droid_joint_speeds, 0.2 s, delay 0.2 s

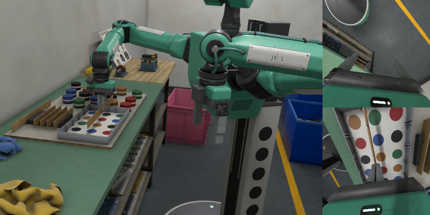R joints 101 46 -107 115 -87 79 5, 518 -198 99, 0 -1 -100, 89 -46 0, 2. L joints 31 108 -16 126 113 -94 30, 356 467 268, 0 0 -100, 0 100 0, 110. Torso joints 571. Base. Camera 726 1153 594, -32 -89 -34, -95 32 5

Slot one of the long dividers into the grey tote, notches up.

[-0.03, 0.00, -0.01, 0.01, -0.03, -0.02, 0.02, 1.00, 0.01, 0.00, -0.01, 0.00, 0.00, 0.00, 0.00, 0.00, 0.000, 0.000, 0.000, 0.00]
